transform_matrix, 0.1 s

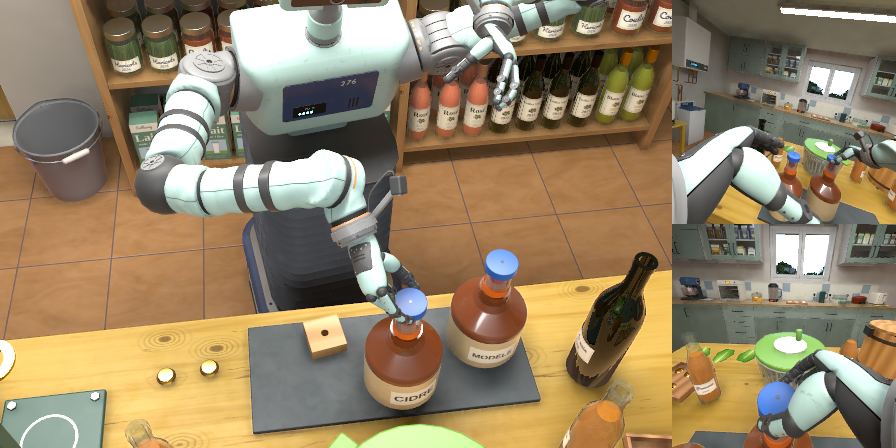R 702 -26 232, 31 61 -73, 89 -45 0, 28, tips 14 10 105, 13 63 105, 6 37 53. L 418 165 344, 47 -74 -49, -88 -46 -15, 81, tips 13 10 103, 18 -89 104, 3 -89 105. Base. Camera 1214 -262 1085, -61 16 -77, 26 97 -1
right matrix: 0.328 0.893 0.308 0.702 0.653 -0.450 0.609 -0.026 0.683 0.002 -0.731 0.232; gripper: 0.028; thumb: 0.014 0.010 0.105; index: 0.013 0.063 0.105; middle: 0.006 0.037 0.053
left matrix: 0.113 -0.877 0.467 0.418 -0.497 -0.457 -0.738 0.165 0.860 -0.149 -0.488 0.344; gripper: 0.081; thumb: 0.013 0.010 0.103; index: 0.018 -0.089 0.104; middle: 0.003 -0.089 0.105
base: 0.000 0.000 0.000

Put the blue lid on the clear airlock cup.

right matrix: 0.329 0.893 0.308 0.701 0.653 -0.450 0.608 -0.027 0.682 0.001 -0.731 0.231; gripper: 0.013; thumb: 0.014 0.019 0.104; index: 0.014 0.055 0.104; middle: 0.006 0.037 0.054
left matrix: 0.111 -0.877 0.468 0.418 -0.498 -0.457 -0.737 0.165 0.860 -0.151 -0.488 0.344
